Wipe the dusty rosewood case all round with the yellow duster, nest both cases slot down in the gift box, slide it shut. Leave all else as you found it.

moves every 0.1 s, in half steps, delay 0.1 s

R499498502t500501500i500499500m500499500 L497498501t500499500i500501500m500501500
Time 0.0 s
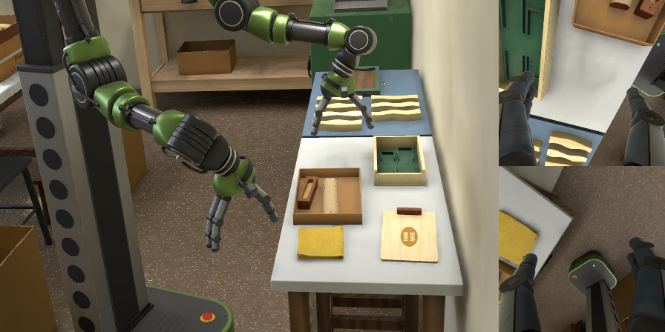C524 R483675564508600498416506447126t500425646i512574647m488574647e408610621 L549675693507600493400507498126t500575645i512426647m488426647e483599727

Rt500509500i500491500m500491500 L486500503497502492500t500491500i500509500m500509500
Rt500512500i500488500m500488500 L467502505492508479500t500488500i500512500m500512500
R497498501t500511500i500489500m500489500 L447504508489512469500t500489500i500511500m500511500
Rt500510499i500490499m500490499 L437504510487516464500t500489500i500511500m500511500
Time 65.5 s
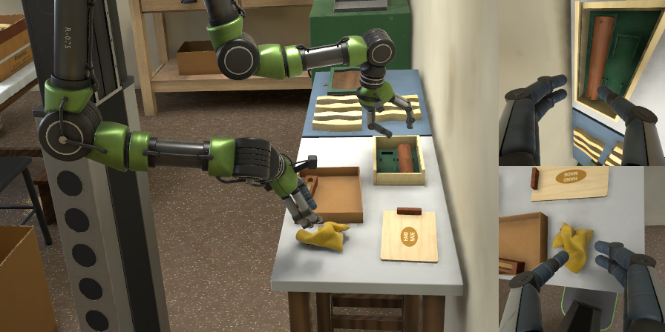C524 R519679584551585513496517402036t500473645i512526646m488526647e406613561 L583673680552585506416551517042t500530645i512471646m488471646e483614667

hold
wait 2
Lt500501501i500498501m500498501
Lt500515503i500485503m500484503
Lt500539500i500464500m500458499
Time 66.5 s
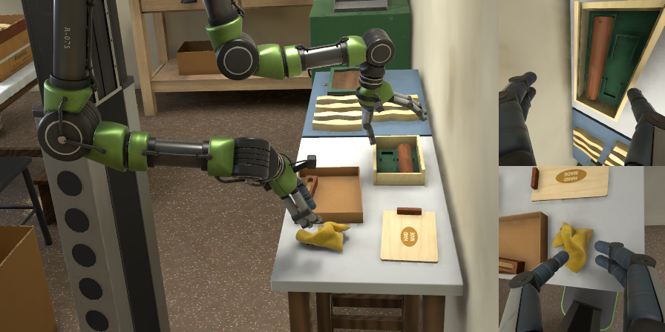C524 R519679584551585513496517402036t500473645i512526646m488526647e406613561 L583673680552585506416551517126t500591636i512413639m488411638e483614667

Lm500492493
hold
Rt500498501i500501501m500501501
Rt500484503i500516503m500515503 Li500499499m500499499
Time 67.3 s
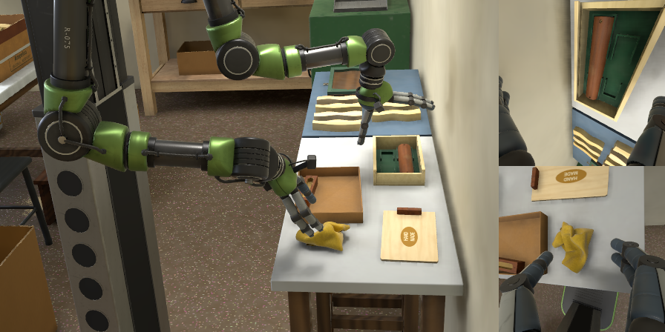C524 R519679584551585513496517402126t500417640i512578643m488583642e406613561 L583673680552585506416551517126t500603627i512398629m488399629e483614667

Rt500480487i500524485m500519487
hold
Ri500504497
R490500493496498498500t500506504i500493504m500495503 L497498501492488499500t500493504i500507504m500507504
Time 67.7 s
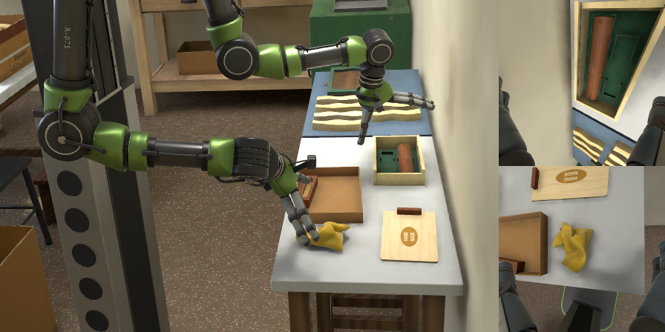C524 R519679584551585513496517402126t500397627i512600630m488601630e406613561 L583673680552585506416551517126t500603627i512398629m488399629e483614667

R467502475491490496500t500513509i500487509m500487508 L497498501471454496500t500487509i500513509m500513509
R442504458483484493500i500487508m500487508 L497498501449418493500i500513508m500513508
R424506443478478495500t500509505i500489507m500488507 L496498498433394493500t500489508i500512508m500511508
R427506447471466496500t500508505m500496502 L490492489433396493500t500495503i500504502m500504502
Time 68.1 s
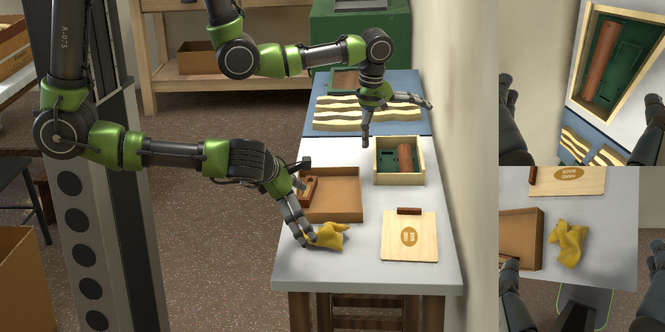C524 R513679579553584511502512401126t500408635i512589637m488590636e400611564 L583673681553585507417553483126t500592635i512410636m488411637e483614668

R450504463456440496500t500503502i500498501m500499500 L465478459447428497500i500502501m500502501
R475502483440412494500t500509505i500494503m500495503 L445462426461462499500t500494503i500505502m500506502
R494500493430392492500t500502501i500499501m500497502 L426452403472488499500t500485507i500512506m500513506
R499500497428384491500t500507503i500494503m500496502 L424446393476496500500t500476510i500519508m500519508
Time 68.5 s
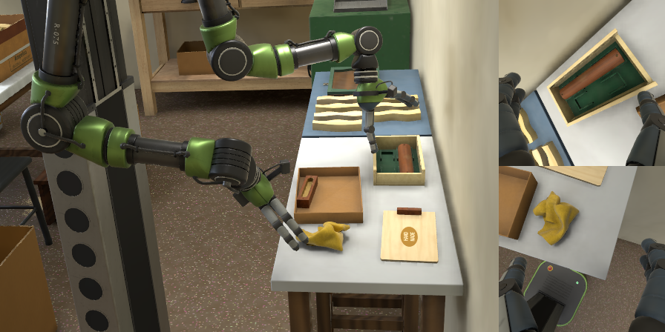C524 R505680573553584508537485408126t500416639i512584640m488585639e400611564 L578670673553585503435542437126t500585639i512415639m488416640e473615667

R499500497427382493500t500497498i500502499m500502499 L421446394476498505500t500504498i500497499m500496498
R498498499427384493500t500501501i500498501m500500501 L421446394475498509500t500509496i500495498m500493497
R499498502425384492500t500508504i500493503m500494503 L421446396473498512500t500514494i500490496m500489495
R499498502425384492500t500517507i500486506m500487506 L422446397471500516500m500495498
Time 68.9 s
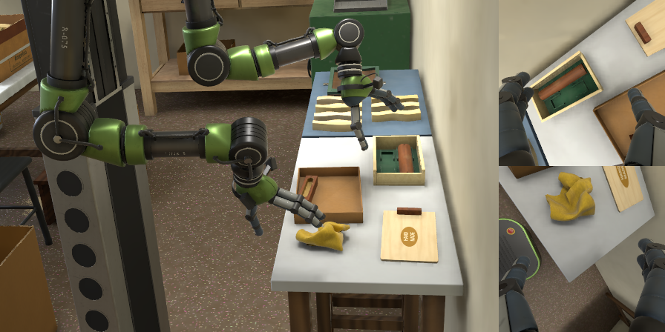C524 R506680573553584508581453466126t500417640i512582641m488585640e405613559 L565661654550586492435532431126t500582641i512419642m488419642e462616665

R499498502425384492500t500496499i500503499m500501500 L425446396469500521500
R498498499428384491500m500505498 L425448396468502528500
R498498499428384491500t500488495 L428448399468502534500
R490500493433392495500 L430452405467504536500
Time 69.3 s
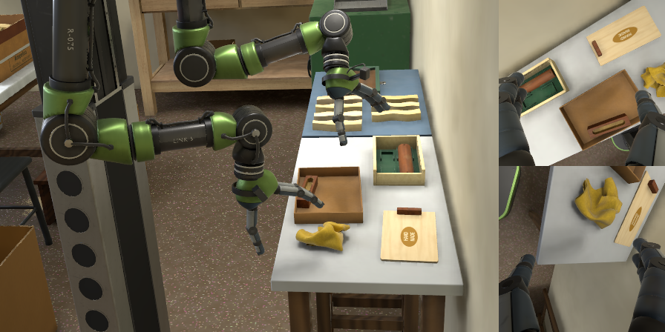C524 R506680573553585508574450544126t500417641i512582642m488582641e406613555 L553652636539589477433511427126t500585639i512416641m488416640e458616666

R467502475444416504500 L436454411468504539500
R441504455459444515500 L440458417467504540500
R428504445468466523500 L446460422469506541500
R431504448476476525500 L449462426471506542500
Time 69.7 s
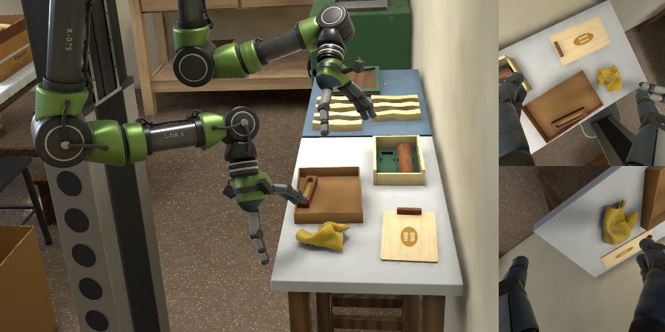C524 R498681567545589505542474587126t500415640i512584641m488584641e401611551 L540643619516589458433479429126t500585639i512416641m488416640e460616666

R454502465484486517500 L454464430471506542500
L454466435473506543500
L455470437473506543500
L457470438474506541500
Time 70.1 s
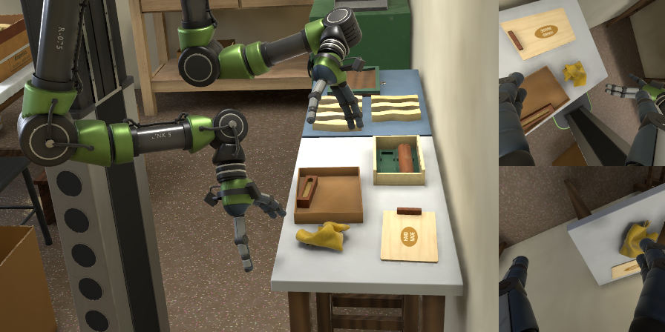C524 R493681562538593501538484591126t500415640i512584641m488584641e398610550 L533638608496584446438455435126t500585639i512416641m488416640e463616665

L456472440473506543500
L458472441473506543500
R497500501 L459472443473506543500
L459472443474508541500
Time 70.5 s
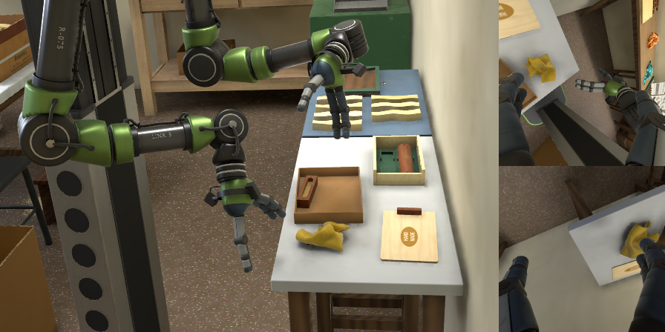C524 R493681562538593501538484591126t500415640i512584641m488584641e398610550 L526633598475571434450432446126t500585639i512416641m488416640e466616664

L459472443476508542500
L463476449477506538500
L473484467484504526500
hold
